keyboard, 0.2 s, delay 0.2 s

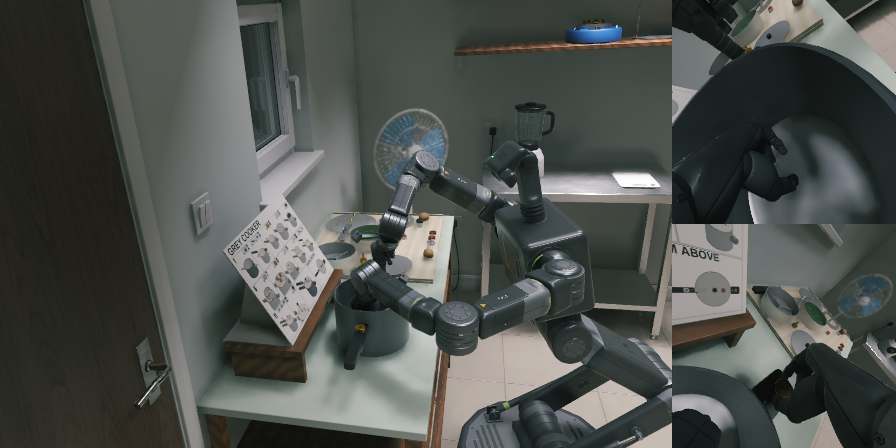R 80 778 1483, 0 100 0, -20 0 98, 9, tips 13 29 124, 16 63 125, 7 44 64, -10 41 57, -22 41 51. L 41 889 1355, 0 99 -15, 8 -15 -99, 19, tips 15 -23 125, 15 -71 125, 6 -43 75, -10 -40 66, -22 -39 60. Base. Camera 911, -3 38 92, 100 7 0

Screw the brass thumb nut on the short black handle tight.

R> q15 z4 thumb 0 -2 0 index 1 3 0 L> z5
